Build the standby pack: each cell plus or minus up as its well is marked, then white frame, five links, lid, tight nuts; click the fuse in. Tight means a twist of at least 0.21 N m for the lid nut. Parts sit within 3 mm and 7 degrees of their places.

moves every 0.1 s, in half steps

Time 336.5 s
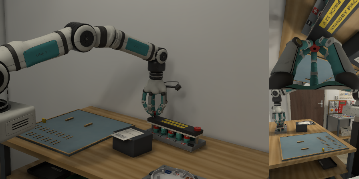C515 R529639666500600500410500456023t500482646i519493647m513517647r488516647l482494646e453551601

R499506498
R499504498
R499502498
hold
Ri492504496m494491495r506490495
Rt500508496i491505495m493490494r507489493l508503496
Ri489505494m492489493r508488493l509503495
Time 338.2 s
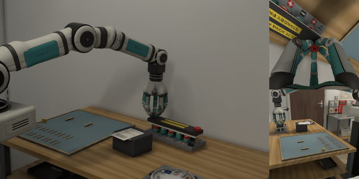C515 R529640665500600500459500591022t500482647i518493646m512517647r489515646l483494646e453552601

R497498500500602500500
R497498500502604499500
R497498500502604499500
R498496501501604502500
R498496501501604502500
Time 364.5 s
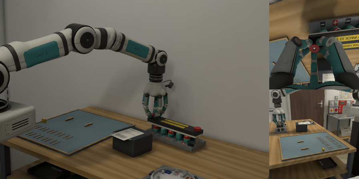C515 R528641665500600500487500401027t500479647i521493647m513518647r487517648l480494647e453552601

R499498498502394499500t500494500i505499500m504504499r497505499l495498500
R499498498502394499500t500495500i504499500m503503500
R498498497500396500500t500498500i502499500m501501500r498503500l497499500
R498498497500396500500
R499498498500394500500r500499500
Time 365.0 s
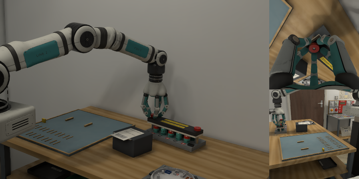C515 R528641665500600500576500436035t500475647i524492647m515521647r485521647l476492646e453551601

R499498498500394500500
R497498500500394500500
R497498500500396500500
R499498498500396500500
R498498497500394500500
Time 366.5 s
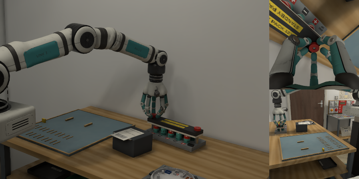C515 R528641665500600500433500574035t500475647i524492646m515520647r485521647l476492646e453552601

R498496497500396500500
R498498497500396500500
R499500498500394500500
R499498498500394500500
R499498498502396499500
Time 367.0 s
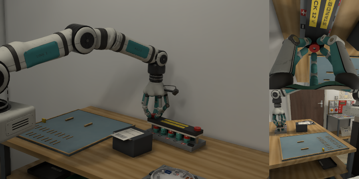C515 R528641665500600500401500483035t500475647i524492646m515520647r485521647l476492646e453553601

R499496498502416499500
R498496497500456500500
hold
hold
hold
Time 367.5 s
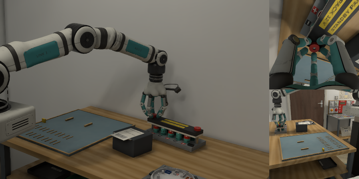C515 R528641665500600500410500456035t500475647i524492646m515520647r485521647l476492646e453552601

R499498498500504500500t500503500i497501500m498498500r503497500l502501500
R499498498500508500500t500507500i494502500m496495500r505494500l506502500
R499498498500510500500t500510500i491503500m494492500r506492500l509503500
R499498498502516499500t500505500i495502500m497496500r504495500l507502500
R499498498502550499500t500500499i500501500m500500499r501499499l505502500
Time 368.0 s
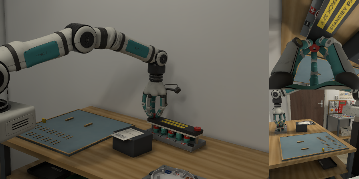C515 R528641665500600501405500468025t500480648i520493648m513517648r488517649l482494648e453552601

R499500498500586500500t500505497i494502497m495494496r505493496l505502497
R499500498500602500500t500512494i485505492m490487492r509486491l512504492
R498498497500604500500t500517492i478508487m486482488r513481487l519506488
R496498498500606500500t500517491i477508486m485481486r514480486l520506487
R497496500500606500500m485482487
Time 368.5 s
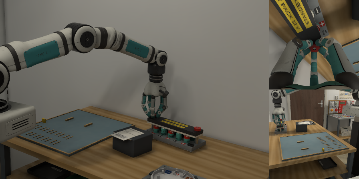C515 R528641665500600500420500560022t500482647i518494647m512515647r489515647l483494646e453552601

R497496500500606500500t500516491l519506488
R497496500500606500500
R497496500500604500500
R497496500500604500500
R497496500500606500500
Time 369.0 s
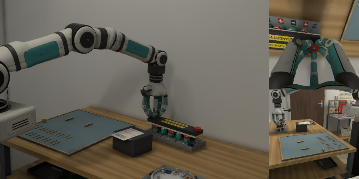C515 R528642665500600500507500600021t500482647i518494647m512515647r489515647l483494646e453552601

R497496500500606500500
R497496500502606499500
R497496500502606499500
R498496501500606500500i478507486r515483486l519506488
R498496501500604500500
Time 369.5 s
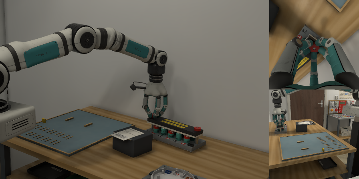C515 R528642665500600499588500547021t500482647i518494647m511515647r489515647l483494646e453552601

R498496501502604499500
R498496501502606499500
R498496501500600500500
R498496501500580500500
R500496500502560499500
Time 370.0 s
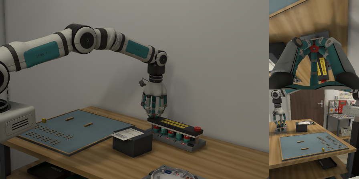C515 R528642665500600499593500463022t500482647i518493647m512515647r489516647l483495646e453553601

R500496500502550499500i479507487m485483487l520504488
R500496500502548499500
R500494500500550500500i480509487m483485487r512480487l521501488
R500494500500550500500
R500496500502548499500i481512487m481486487r510479487l521499488
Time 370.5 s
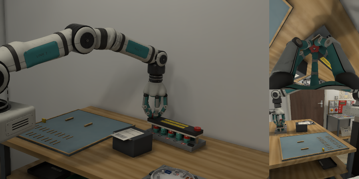C515 R528642665500600500567500426022t500482647i517491646m514514647r491517647l482497646e453552601

R500494500502548499500
R500494500500550500500l522498488
R500494500500550500500
R499494498502550499500i482513488m480487487r509478487l522496488
R499494498502548499500
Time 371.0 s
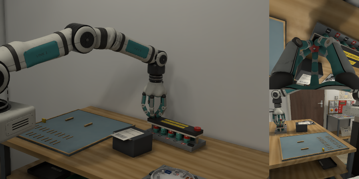C515 R528642665500600500527500404022t500482647i517491646m514514647r492517647l482497646e453552601

R499494498500536500500i482515487m478488487l523495488
R499494498500524500500
R500496500502518499500t501516491i483517487m477488487r506477487l523493488
R500496500502518499500
R499494498500518500500
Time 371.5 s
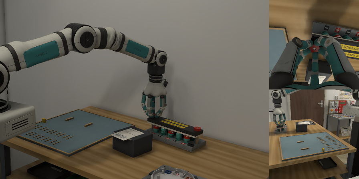C515 R528642665500600500507500400021t500482647i516491646m511516647r492517647l483493646e453552601

R499496498500518500500t501516491i483518487m481485486r505476487l524493487
R499496498t501516491i484519487r504475486l519503488
Rt501516491r504474486l518505489
Rt501516491i484519487m482484486r503474486l518506489
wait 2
Rt501515491i484519487m483484486r502473486l518507489
R500494497
hold
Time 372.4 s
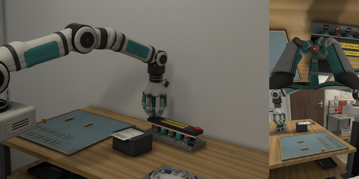C515 R528642666500600500502500400022t500483646i516492646m511516647r491517647l484491646e453552601

Rt501515491m483483486r503473485l518508488
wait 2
Rt501511495i488513492m488488491r504480490l513506492
R498496497t500503499i497504498m496496498r501494498l504502498
Rt500499500i501500500m500501500r500501500l500499500
R498494497m500501500
Rt500500499i501501499r499500499l500500499
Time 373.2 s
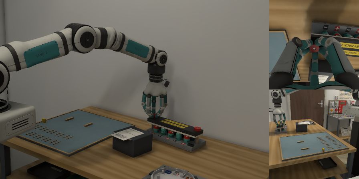C515 R528641665500600500501500400026t500480647i518491647m512517648r490519648l482491647e453552601

R499490498t500500499m500501499r499500499l500500499
R499472498t500497499i503500499m502503499r497502499l497500499
R496454495t500493500i507499500m504505500r494505500l493499500
R491444489t500492500i508499501m504505500r495505500l492500501
R488446484m503503500r496503500
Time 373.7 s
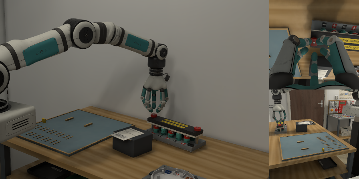C515 R528633665500600500501500400037t500474646i524491646m515522647r485522647l477490646e452546600

R491464489
Rr499499500
Rl499501500
hold
R498498497
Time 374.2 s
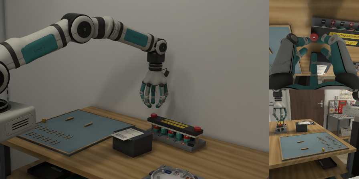C515 R527629663500600500501500400040t500472646i526491647m516523647r483523647l474491647e451543599

hold
Rt500497502i505499502m502502501r499503501l495498502
Rt500482505i523493506m511514504r490515504l477492506
Rt500465506i548485503m523532505r477532505l452484503
Rt500449500i567478490m531543500r469543500l433478490
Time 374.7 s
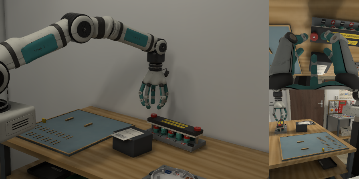C515 R527629663500600500501500400073t500455651i547485653m526535651r474536651l453485653e451543599

Rt500454495i558481483m526536496r473537495l443481483
Rt500472494m517523494l464488484
Rl485495491
Ri512496490l488497491
Ri510497492l491497492
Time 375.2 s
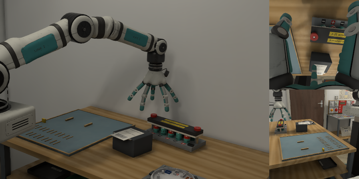C515 R527629663500600500501500400158t500410647i605466635m553572647r448572647l395466636e451543599

hold
R483500501500498500500t500508500i503499497m498497500r502497500
R452504504502494499500t500512500m496494500r504494500
R431506509503490498500t500512500m494492500r506492500
R425508511503488498500t500509500m494492500r506491500
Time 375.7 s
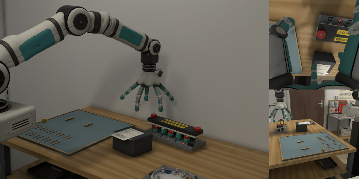C515 R518630665501600501505501400146t500421647i612464629m549567647r452567647l388463629e446535599

R426510510502488499500t500506500m494492500r506491500
R428510509502490499500t500504500m494492500r506491500
R428510509502490499500t500504500m494491500r507491500
R428510509502488499500t500505500m494491500r507491500
R428510509502488499500t500506500m493491500r507491500
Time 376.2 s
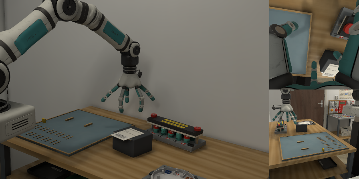C515 R499633668502600503516503401119t500430647i613464629m540554647r461553647l388463629e436523599

R428508509503490498500t500507500m493491500r507491500
R429508510503490498500t500508500m493491500r507490500
R429510510502490499500t500508500m493491500r507490500
R428510509502488499500t500508500m493491500r507490500
R428510509502488499500t500508500m493490500r507490500
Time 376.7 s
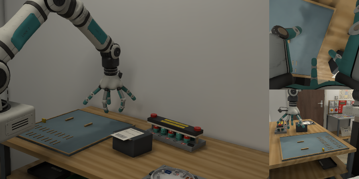C515 R479637671504600505526504404089t500441647i613464629m530541647r471539647l388463629e427516599

R429510507502490499500t500508500m493490500r507490500
R431510509502490499500t500510500m493490500r507490500
R431508509503488498500t500510500m493490500r507490500
R429510507503488498500t500511500m493490500r507490500
R428510509500490497500t500511500m493490500r507491500
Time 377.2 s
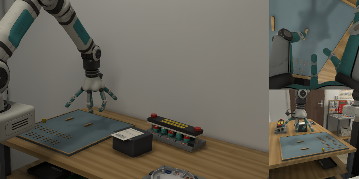C515 R459640674506600508536505407056t500456647i613464629m520527647r482525647l388463629e418512600

R429510510500490497500t500511500m496495500r503495500
R431510509502488499500t500511499m496495499r503496499
R429510507502488499500t500511499
R429508507502490499500t500509500m499499500r501499500
R431508509502490499500t500507497i499500502m495493497r505493497l501501502
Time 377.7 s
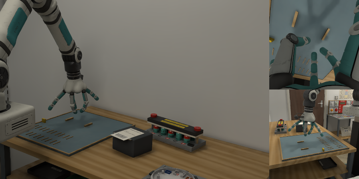C515 R440643677508599509546504411034t500473646i613464629m514520647r486519646l388463629e409510602

R431510509503488498500t500500501i501500500m499499500r501500500l499500500
R431510509503488498500t500501500r500501500
R429510507502490499500t500504499i499500501m498497499r502498499l501500501
R429510507500490497500t500517492i496501504m492488493r508489493l504501503
R429510507500488497500t500501501i500499500m501501501r499501501l500500499
